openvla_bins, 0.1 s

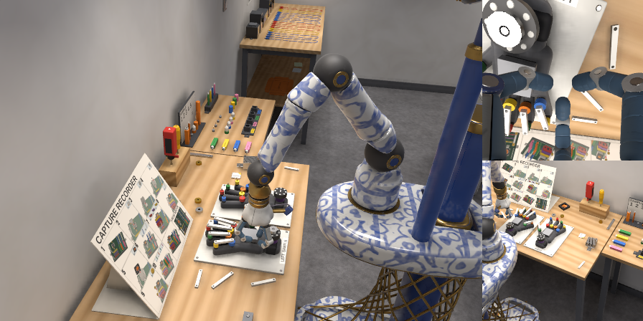R 47 245 1335, -3 84 54, -42 48 -77, 24, tips 0 -20 133, 17 10 133, -17 10 132. Base. Camera 1013, 3 -84 -54

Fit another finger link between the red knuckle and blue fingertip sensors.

128 136 122 128 115 120 44 128 128 128 128 128 128 128 128 128 128 128 128
